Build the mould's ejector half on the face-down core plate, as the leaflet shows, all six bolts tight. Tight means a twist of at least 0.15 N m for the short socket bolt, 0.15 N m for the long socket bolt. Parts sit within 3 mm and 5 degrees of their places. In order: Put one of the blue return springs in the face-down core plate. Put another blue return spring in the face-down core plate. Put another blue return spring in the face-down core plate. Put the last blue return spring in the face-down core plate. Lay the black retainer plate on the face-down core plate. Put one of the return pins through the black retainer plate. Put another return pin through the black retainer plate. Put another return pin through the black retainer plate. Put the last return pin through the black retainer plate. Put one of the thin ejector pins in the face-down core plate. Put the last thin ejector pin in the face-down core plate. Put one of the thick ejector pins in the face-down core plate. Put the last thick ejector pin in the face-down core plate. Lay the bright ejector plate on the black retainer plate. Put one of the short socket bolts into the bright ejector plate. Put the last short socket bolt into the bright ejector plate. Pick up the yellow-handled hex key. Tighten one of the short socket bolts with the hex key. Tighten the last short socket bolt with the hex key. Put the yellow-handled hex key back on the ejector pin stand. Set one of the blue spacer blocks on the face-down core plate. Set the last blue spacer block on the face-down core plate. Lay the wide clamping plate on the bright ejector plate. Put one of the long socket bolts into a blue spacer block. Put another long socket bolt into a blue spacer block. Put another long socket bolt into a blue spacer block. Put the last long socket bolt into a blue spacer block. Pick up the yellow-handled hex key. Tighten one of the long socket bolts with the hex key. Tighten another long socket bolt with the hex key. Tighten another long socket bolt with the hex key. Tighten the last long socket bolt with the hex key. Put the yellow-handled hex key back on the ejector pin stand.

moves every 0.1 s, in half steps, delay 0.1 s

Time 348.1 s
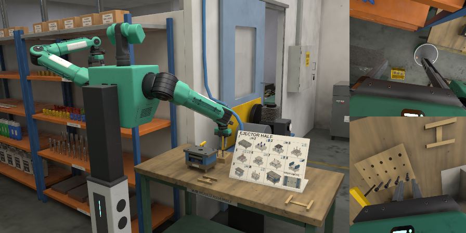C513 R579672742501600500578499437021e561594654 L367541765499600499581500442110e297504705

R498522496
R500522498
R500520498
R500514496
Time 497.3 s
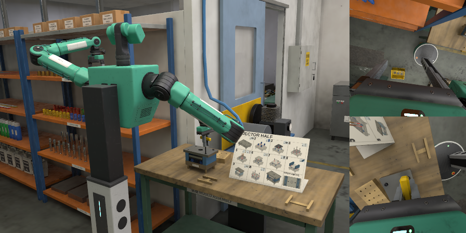C513 R544653694504600495426500433015e567605608 L367541765499600499581500442110e297504706

R502494500500474498500
R502490498500476498500
R502488498500478500500
R502492500500446500500
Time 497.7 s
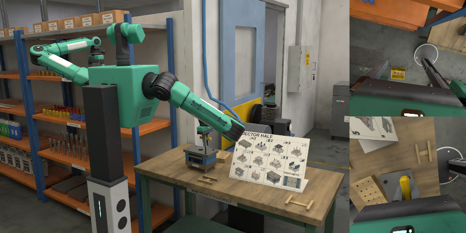C513 R545652695505600495435500424015e568604608 L367541765499600499581500442110e297504706

R502496502500408500500
R502496504500390500500
R500498504500386500500
R498498502500388500500
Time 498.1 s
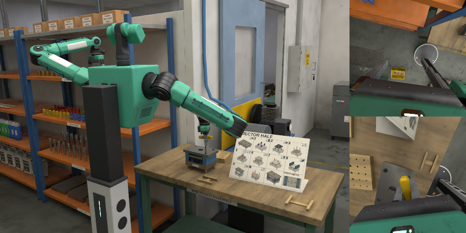C513 R545652696507600499500499400015e573597608 L367541765499600499581500442110e297504706

R496498502502384500500
R496498502502386500500
R496498502500386500500
R494498503500386500500e517466504
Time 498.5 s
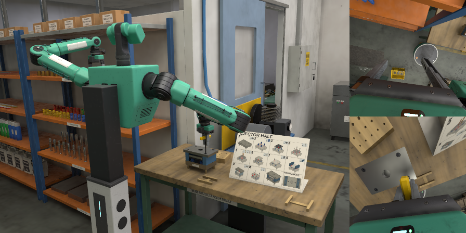C513 R545652697506600504569499427015e575593608 L367541765499600499581500442110e297504706

R494498501500386500500
R494498499500384500500
R494498497500388500500
R495498494500388500500
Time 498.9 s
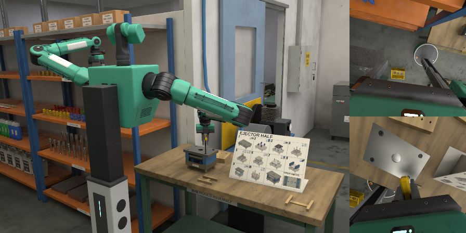C513 R543652697500600506599499517015e579585608 L367541765499600499581500442110e297504706

R495498494500386500500
R495498493500386500500
R495498493500386500500
R497498492500386500500
